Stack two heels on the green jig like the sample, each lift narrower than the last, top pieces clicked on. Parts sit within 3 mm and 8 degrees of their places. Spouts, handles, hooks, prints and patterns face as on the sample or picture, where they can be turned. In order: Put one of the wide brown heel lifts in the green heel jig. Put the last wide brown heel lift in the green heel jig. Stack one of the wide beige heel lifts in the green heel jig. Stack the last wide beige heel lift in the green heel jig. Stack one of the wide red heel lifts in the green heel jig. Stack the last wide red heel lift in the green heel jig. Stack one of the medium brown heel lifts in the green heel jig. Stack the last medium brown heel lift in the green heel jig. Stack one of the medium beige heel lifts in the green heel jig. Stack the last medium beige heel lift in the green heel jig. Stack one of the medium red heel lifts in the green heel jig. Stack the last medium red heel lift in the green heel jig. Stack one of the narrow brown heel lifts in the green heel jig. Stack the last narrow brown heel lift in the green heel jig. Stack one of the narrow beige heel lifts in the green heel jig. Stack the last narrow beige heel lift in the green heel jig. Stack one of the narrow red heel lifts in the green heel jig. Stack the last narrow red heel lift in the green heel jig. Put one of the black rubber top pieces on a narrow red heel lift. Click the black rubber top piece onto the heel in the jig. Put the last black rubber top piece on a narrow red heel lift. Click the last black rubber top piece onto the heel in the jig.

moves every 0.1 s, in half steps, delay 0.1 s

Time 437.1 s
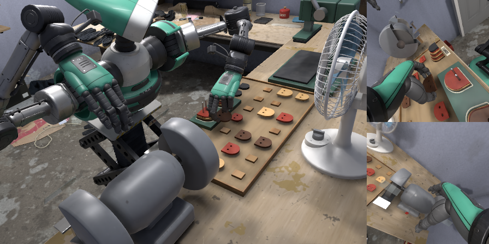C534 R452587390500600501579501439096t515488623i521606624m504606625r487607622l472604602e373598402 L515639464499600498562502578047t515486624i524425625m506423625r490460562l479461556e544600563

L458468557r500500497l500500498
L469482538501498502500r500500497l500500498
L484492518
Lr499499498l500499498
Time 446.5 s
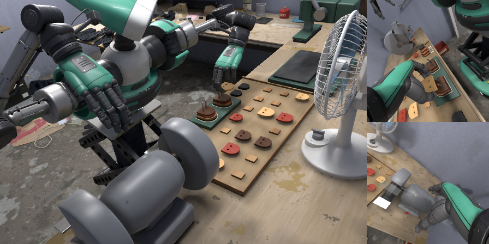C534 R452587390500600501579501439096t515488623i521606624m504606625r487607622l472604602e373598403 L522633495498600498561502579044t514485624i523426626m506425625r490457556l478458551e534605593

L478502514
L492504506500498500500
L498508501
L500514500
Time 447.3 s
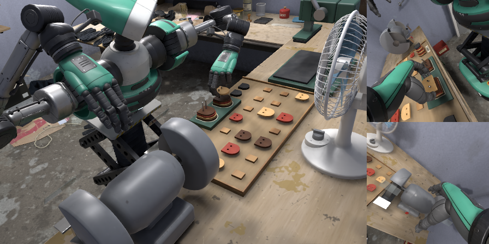C534 R452587390500600501579501439096t515488623i521606624m504606625r487607622l472604602e373598403 L518639497498600498560502580044t514485624i523426626m506425625r490457556l478458551e532607597

L500520500
L500506500
hold
hold
L500502500t501488499i500506499m500505499
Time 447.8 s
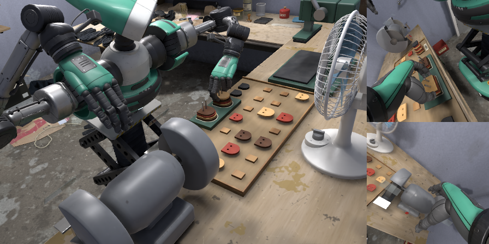C534 R452587390500600501579501439096t515488623i521606624m504606625r487607622l472604602e373598403 L518643497498600498560502580044t514485624i523426626m506425625r490457556l478458551e531608598

Lt500496500i500502500m500502500
L498502501t500501500i500499500m500499500
Lt500501500i500498500
L500498500t500501500i500498500m500498500
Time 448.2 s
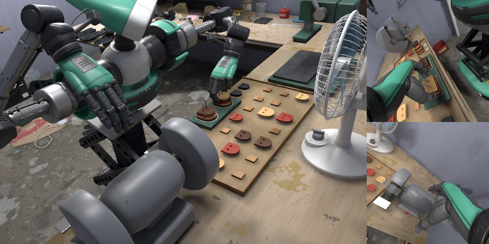C534 R452587390500600501579501439096t515488623i521606624m504606625r487607622l472604602e373598403 L518644497498600498560502580047t514487625i523425626m506424625r490457556l478458551e531608598

L504492498t500502500i500497500m500497500
L514484492t500505500i500493500m500494500r500501501l500501501
L531480481t501510500i500488500m500489500r500501502l501502503
L558486467t501507500r500502506l501502505
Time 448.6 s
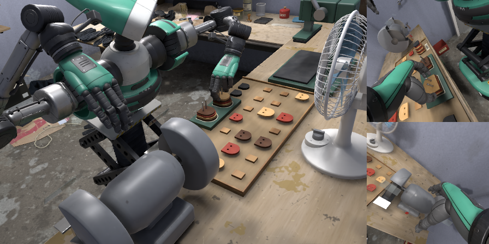C534 R452587390500600501579501439096t515488623i521606624m504606625r487607622l472604602e373598403 L520642496498600498560502580055t514490625i524420626m506419625r490457556l478459551e532608597

L580498454500502500500r500501504e530486451
L592508447r500501507e532484439
L594514446l500500502e530490436
L592518451499502498500r500501504e526496437
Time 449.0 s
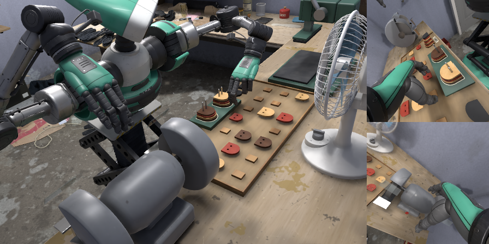C534 R452587390500600501579501439096t515488623i521606624m504606625r487607622l472604602e373598402 L537642486498600499560502580069t515496625i524412626m506412625r490459563l479461556e538605587

L582522458l500500502e523500439
L563518469499502498500t500499500l500500502
L542514481
L520506491
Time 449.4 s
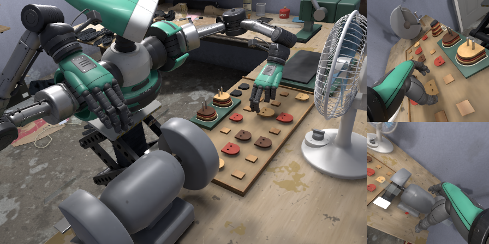C534 R452587390500600501579501439096t515488623i521606624m504606625r487607622l472604602e374598402 L553646478498600499561502579069t515495624i524412626m506412625r490460566l478461558e543605574

L505500498
hold
hold
L500516500t500498500i500501500m500503500
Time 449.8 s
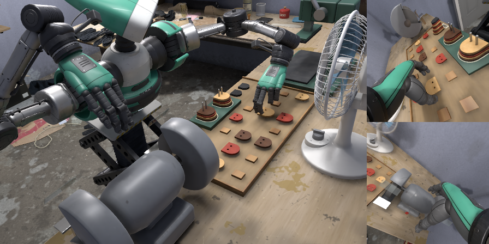C534 R452587390500600501579501439096t515488623i521606624m504606625r487607622l472604602e374598402 L555646477499600499562502579068t515495624i524412626m506412625r490460566l478461559e543605572

L500530500500502500500t500495500i500504500m500505500
L501530502m500505500
L500518500t500496500i500504500m500505500
L500510500t500496500i500504500m500505500
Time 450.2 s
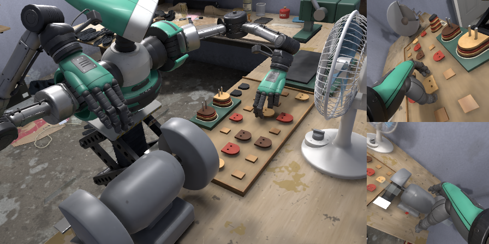C534 R452587390500600501579501439096t515488623i521606624m504606625r487607622l472604602e374598402 L555651477499600499562502578060t515491624i523415626m506416625r490460566l478461559e543607572

Lt500496500i500504500m500505500
Lt500496500i500504500m500505500
L500500500t500496500i500505500m500505500
Lt500496500i500505500m500505500
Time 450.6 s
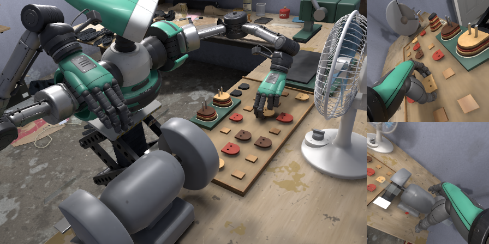C534 R452587390500600501579501439096t515488623i521606624m504606625r487607622l472604602e374598402 L555652477499600499562502578051t515487624i523420626m506422625r490460566l478461559e543607573

Lt500496500i500505500m500505500
Lt500501500i500506500m500500499
Li500506500m500499500
Lt500496499i500502499m500503499
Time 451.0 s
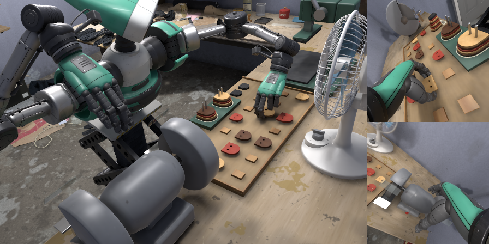C534 R452587390500600501579501439096t515488623i521606624m504606625r487607622l472604602e374598402 L555652477499600499562502578047t515487625i524425626m506424625r490460566l478461559e543608572

L498498501t500488499i500502499m500506499r500499498l501500499
L498484501t501482498i499504499m500508498r500500497l501500497
L498468501i499506499
L486450498i499508499m500508498r500500497
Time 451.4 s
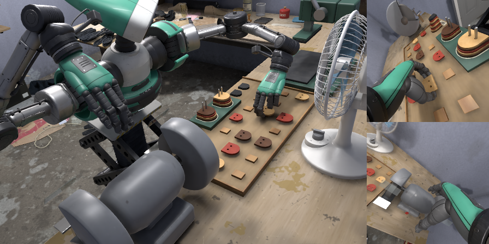C534 R452587390500600501579501439096t515488623i521606624m504606625r487607622l472604602e374598402 L555650477499600499562502578045t515485624i524425625m506425625r490460564l479461557e543607573

L468442493r500500497l500500498e497476499
L442446489l501499498e496476502
L419456486r500500497l500499498e495476504
L405470489
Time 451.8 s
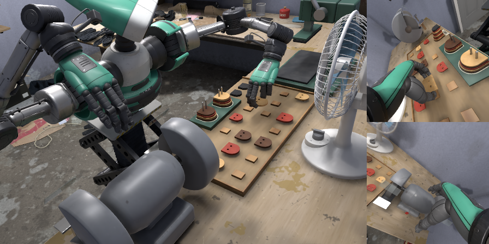C534 R452587390500600501579501439096t515488623i521606624m504606625r487607622l472604602e373598402 L546639475499600499562502578045t515485625i523426625m506425625r490460560l479460555e543603573

L399476491r500499497l500500498
L399482496
L398486498l500499498
L404490502r499499499
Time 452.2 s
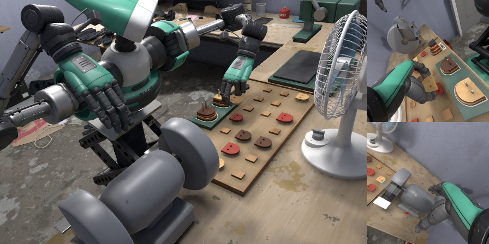C534 R452587390500600501579501439096t515488623i521606624m504606625r487607622l472604602e374598402 L522634474499600499562502578044t515485625i523426625m506425625r491459557l479460552e542600574

L416492503501498502500e498486501
L438494504e495484504
L458496504r500499499l500499499
L479500503
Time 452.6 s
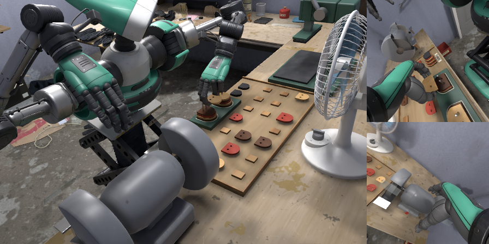C534 R452587390500600501579501439096t515488623i521606624m504606625r487607622l472604602e373598402 L509633474499600499561502579044t515485625i523426625m506425625r490458557l478459552e541597574

hold
hold
L500500500
L496500502
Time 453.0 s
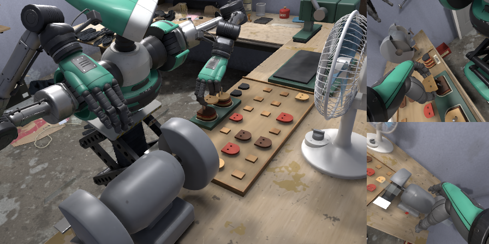C534 R452587390500600501579501439096t515488623i521606624m504606625r487607622l472604602e373598402 L507633475498600499562502579044t515485625i523426625m506425625r490458556l478458551e541597574

L484502509500502500500
L475502518
L480504514500502500500
L492504506
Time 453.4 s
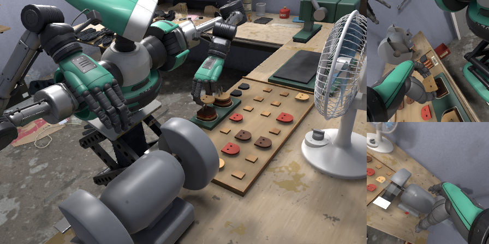C534 R452587390500600501579501439096t515488623i521606624m504606625r487607622l472604602e373598402 L504634477498600499562502578044t515485625i523426625m506425625r490458556l478458551e541597575

L498508501
L500512500
L500522500
L500532500
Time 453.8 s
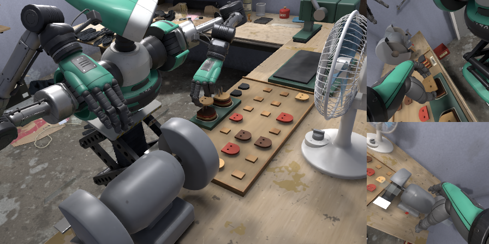C534 R452587390500600501579501439096t515488623i521606624m504606625r487607622l472604602e373598402 L503636477498600499563502578044t515485625i523426625m506425625r490458556l478458551e541598576

L500536500
L500532500
L500520500
hold
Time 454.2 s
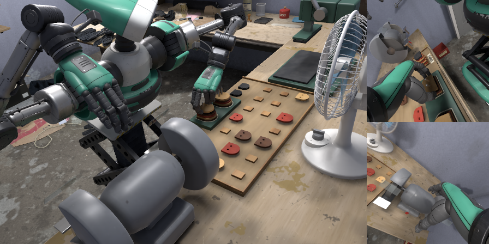C534 R452587390500600501579501439096t515488623i521606624m504606625r487607622l472604602e373598402 L503643477498600499563502578044t515485625i523426625m506425625r490458556l478458551e542601576

hold
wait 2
L500502500t501488498i500505499m500506498r500499500
L500504500t500496500i500502500m500502500r500499500
Lt500501500i500499500m500499500r500501500
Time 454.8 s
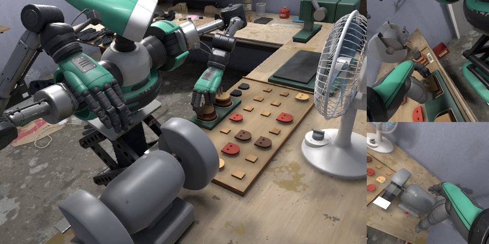C534 R452587390500600501579501439096t515488623i521606624m504606625r487607622l472604602e373598402 L503644477498600499563502578045t515485624i524426625m506425625r490457556l478458551e542601576

Lt500501500i500498500r500501500
L498498501t500501500i500498500m500498500
L502492499t500502500i500497500m500497500
L512482497t500505500i500493500m500493500r500500501l500501501
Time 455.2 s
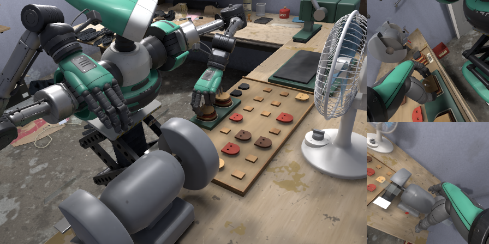C534 R452587390500600501579501439096t515488623i521606624m504606625r487607622l472604602e373598402 L503644477498600499563502578049t515487625i524424625m506423625r490458556l478458551e542601576

L526476495t500508500i500489500m500490500r500502503e499488503
L557482489t500506500r500501506l501502505
L586492481t500503500i500495500r500501504l500501503
L604502477r500500503l501502506
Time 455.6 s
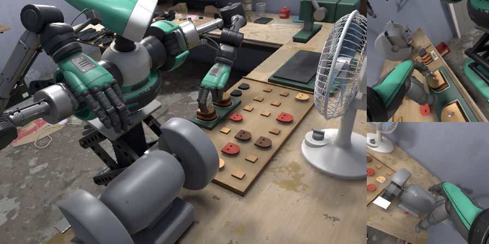C534 R452587390500600501579501439096t515488623i521606624m504606625r487607622l472604602e373598402 L514640474498600499563502578066t515494625i524413626m507413625r490459561l478460554e542600575

L611508478r500500502
L613512482l501501504e507506477
L613512482499498498500r500500502e506502475
L613512483r500500502e508506465
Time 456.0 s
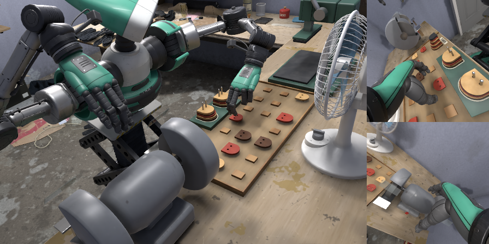C534 R452587390500600501579501439096t515488623i521606624m504606625r487607622l472604602e373598402 L535642471498600499562502578067t515494625i524413626m507413625r490460563l479461558e543602571

L613514483r500500502l500500501e509508456
L608516486r500500502e508510455
L598514488e505508454
L574514495e504506461
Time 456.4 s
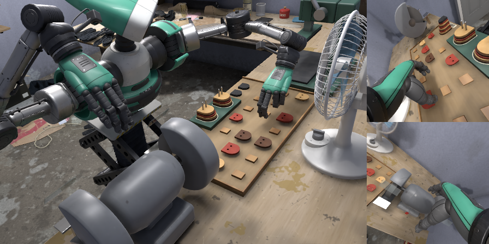C534 R452587390500600501579501439096t515488623i521606624m504606625r487607622l472604602e373598402 L561646467498600499562502578067t515494625i524413626m507413625r490460565l479461560e545605560

L549504497
L524504500
hold
hold
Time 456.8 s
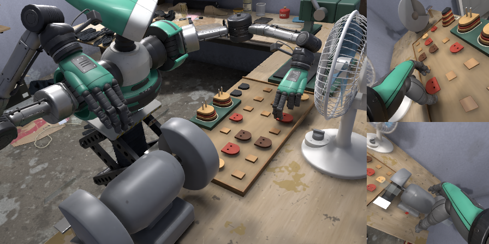C534 R452587390500600501579501439096t515488623i521606624m504606625r487607622l472604602e373598402 L568646467498600499562502579067t515494625i524413626m507413625r490460566l479461560e545605556

hold
hold
L500516500t500498500i500502500m500503500
L500530500t500496500i500504500m500505500
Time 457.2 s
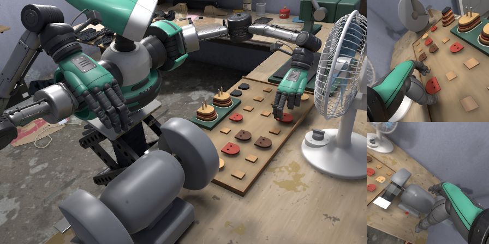C534 R452587390500600501579501439096t515488623i521606624m504606625r487607622l472604602e373598402 L568646467499600499562502579066t515494625i524413626m507413625r490460566l479461560e545605556

L500530500i500504500
L500520500t500496500i500504500m500505500
Lt500496500i500504500m500505500
L498504501t500496500i500505500m500505500
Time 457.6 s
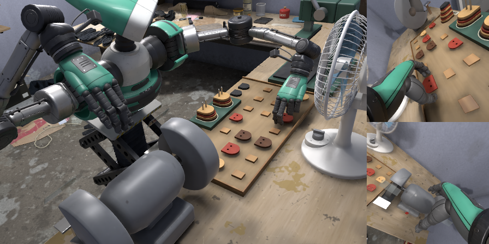C534 R452587390500600501579501439096t515488623i521606624m504606625r487607622l472604602e373598402 L568652467499600499562502579057t515490625i524417626m506419625r490460566l479461560e546607557

Lt500496500i500505500m500505500
Lt500496500i500505500m500505500
Lt500496500i500505500m500505500
Lt500496500i500506500m500505500
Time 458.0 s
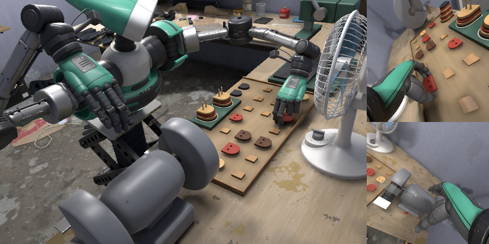C534 R452587390500600501579501439096t515488623i521606624m504606625r487607622l472604602e373598402 L568652467499600499562502579047t515486625i524423626m506425625r490460566l479461560e546607557

Lt499501500i500506500m500500499
Li500506500
Lt500495499i500502499m500503499
L500496500t501487498i499503499m500506499r500500498l500499498
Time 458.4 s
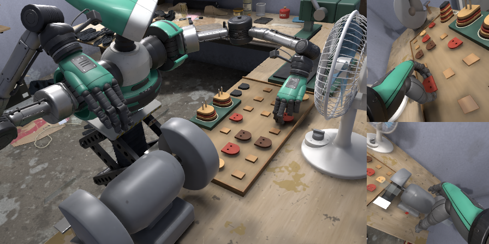C534 R452587390500600501579501439096t515488623i521606624m504606625r487607622l472604602e373598402 L568652467499600499562502579045t515487625i524428626m506426625r490460566l479461560e546607557

L500480500t502481498i499504499m500508499r500500497l501500497
L496462502t502484498i499506499
L486440508t501484498i499508499m499509498r500500497l501499497
L473428517t501485498r500500497l501500497e496470524
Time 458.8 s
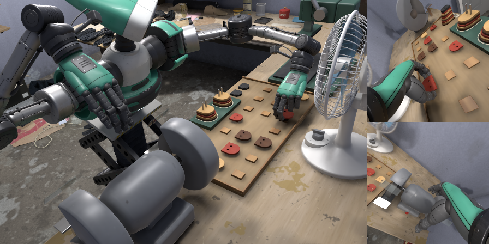C534 R452587390500600501579501439096t515488623i521606624m504606625r487607622l472604602e373598402 L567647467499600499562502579042t516484624i524427626m507426625r490460563l479461557e546606557

L449432532e493474547
L426448545r500500497l500500498e488480569
L413466555
L404480559r499499497l500500498
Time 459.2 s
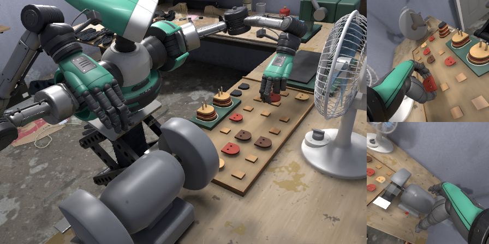C534 R452587390500600501579501439096t515488623i521606624m504606625r487607622l472604602e374598402 L556634474499600499562501579042t516484625i523428626m506427625r491460560l479460554e544601566

L402492560
L401496558l500499498
L407500556e474508569
L416500552r500499499e470506560
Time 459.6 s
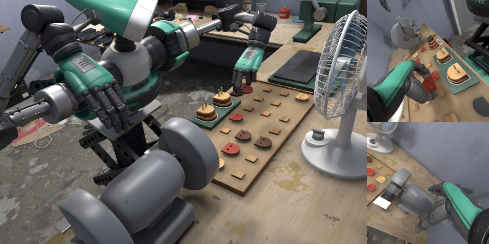C534 R452587390500600501579501439096t515488623i521606624m504606625r487607622l472604602e373598402 L535633486500600498562502579042t516484625i523428626m506427625r490459557l479460552e539603583

L435502541
L457502526t500485497r500499499l500499499
L479502512
L493500503
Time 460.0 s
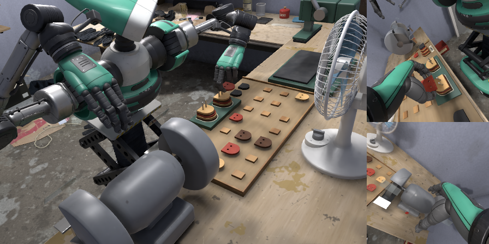C534 R452587390500600501579501439096t515488623i521606624m504606625r487607622l472604602e373598402 L523633494499600498562502579042t515484624i523428626m506427625r490458556l478459551e534604593

hold
hold
L483500510
L469502519
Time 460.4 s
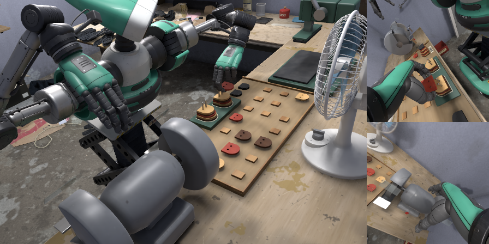C534 R452587390500600501579501439096t515488623i521606624m504606625r487607622l472604602e373598402 L521633495499600499562502579042t515485624i523428626m506427625r490458556l478458551e534605594

L476504515
L492506506
L498508501
L499514498
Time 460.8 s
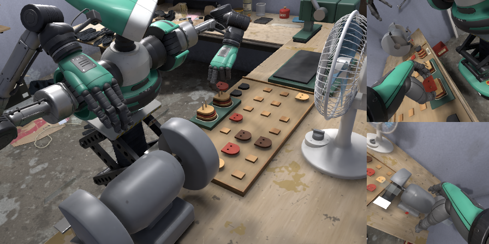C534 R452587390500600501579501439096t515488623i521606624m504606625r487607622l472604602e373598402 L518634497499600499562502579042t515485624i523428626m506427625r490458556l478458551e532605596

L500532500
L500544500
L500532500
L500512500
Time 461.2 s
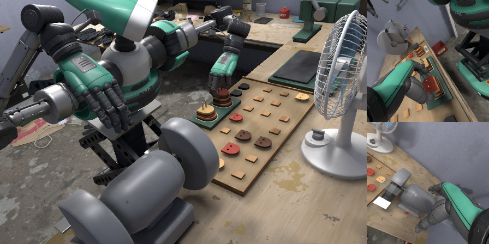C534 R452587390500600501579501439096t515488623i521606624m504606625r487607622l472604602e373598402 L518641497498600499562502579042t515485624i523428626m506427625r490458556l478458551e532607596

hold
hold
L500500500t501488499i500505499m500506498r500499500
L500502500t500496500i500502500m500502500
Lt500501500i500499500m500499500r500501500
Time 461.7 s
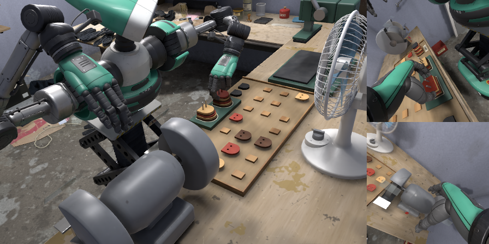C534 R452587390500600501579501439096t515488623i521606624m504606625r487607622l472604602e373598402 L518642497499600499562502579042t515485624i524428626m506427625r490458556l478458551e532608597

Lt500501500i500498500r500501500
L500498500t500501500i500498500m500498500
L499492498t500502500i500497500m500497500
L500480487t500505500i500493500m500493500r500500501l500501501
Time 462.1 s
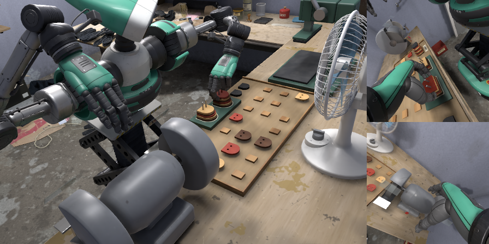C534 R452587390500600501579501439096t515488623i521606624m504606625r487607622l472604602e373598402 L518642497499600499562502579046t515487624i524426626m506425626r490458556l478458551e532608597

L499472470t500509500i500487500m500488500r500501504
L500476438t500509500l500501504e533472443
L500488410t500505500r500501507e540466418
L502500394t501500500l501501506
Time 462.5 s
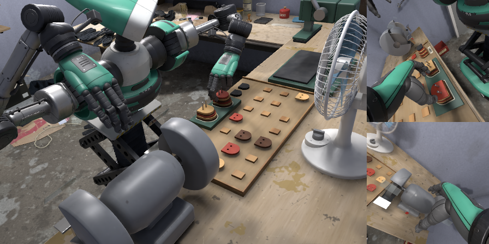C534 R452587390500600501579501439096t515488623i521606624m504606625r487607622l472604602e373598402 L519637485498600499562502578068t515497624i524413626m506413626r490460561l478460554e538602585

L499510388t500497500r500500504
L499516388r500500502l501501504
L501520387r500500502e516488391
L501522387e508492393
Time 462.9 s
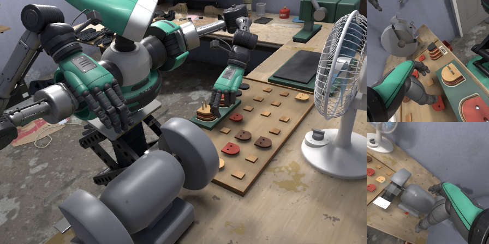C534 R452587390500600501579501439096t515488623i521606624m504606625r487607622l472604602e373598402 L519639464498600500562501578066t515494624i524413626m506413626r490460565l479461558e543600567

L500522390l500500501e501498396
L500522394e495508397
L502522403e489508408
L502516427e488508431
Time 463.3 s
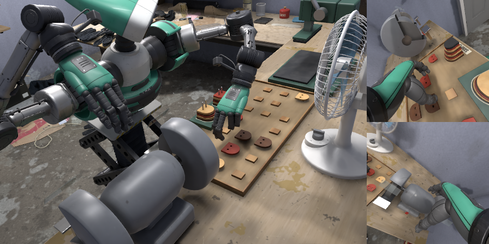C534 R452587390500600501579501439096t515488623i521606624m504606625r487607622l472604602e373598402 L519644441498600500562501578066t515494624i524413626m506413626r490460566l479461560e544599545

L500512452e491508456
L501504478e495504480
L499502494e498500496
L500500500
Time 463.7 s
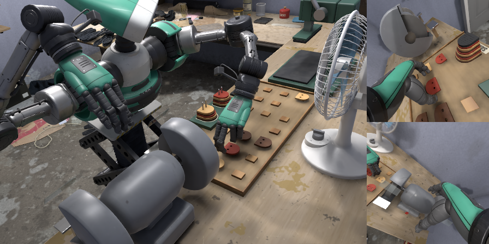C534 R452587390500600501579501439096t515488623i521606624m504606625r487607622l472604602e374598402 L519646432499600499562502579066t515494624i524413626m506413626r490460566l479461560e542600534

hold
L500504500t500498500i500501500m500503500
L501516502t500495500i500503500m500505500
L502528504
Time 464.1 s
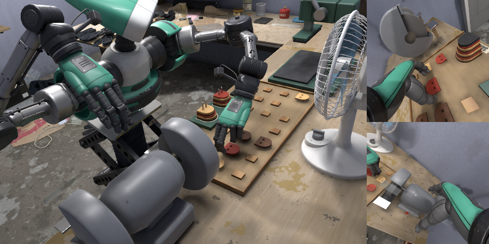C534 R452587390500600501579501439096t515488623i521606624m504606625r487607622l472604602e373598402 L519647432499600499562502579064t515493624i524413626m506414626r490460566l479461560e542600534

L502528504t500496500i500503500m500505500
L501520502t500496500i500503500m500505500
L500510500t500496500i500504500m500505500
Lt500496500m501506500
